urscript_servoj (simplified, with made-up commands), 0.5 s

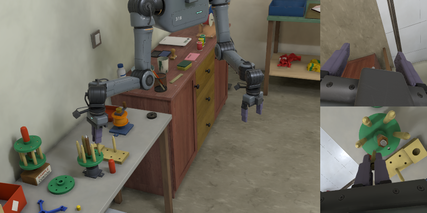R joints 10 8 75 98 -49 -103 -118, 231 -664 181, 0 -17 -99, -100 0 0, 11. L joints 10 -5 -23 84 -2 -95 25, 459 61 97, 0 0 -100, 0 -100 0, 94. Torso joints 548. Base. Camera 1514 -1219 1092, -71 50 -49, 60 79 -7
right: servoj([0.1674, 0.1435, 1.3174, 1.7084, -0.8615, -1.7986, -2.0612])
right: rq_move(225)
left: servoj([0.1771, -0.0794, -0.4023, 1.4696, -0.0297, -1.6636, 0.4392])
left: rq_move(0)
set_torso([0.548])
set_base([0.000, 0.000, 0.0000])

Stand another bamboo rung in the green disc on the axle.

right: servoj([0.0821, 0.1514, 1.2498, 1.6773, -0.8550, -1.7061, -1.9825])
right: rq_move(255)
left: servoj([0.1766, -0.0788, -0.4019, 1.4707, -0.0299, -1.6641, 0.4389])
set_base([0.000, 0.000, 0.0003])
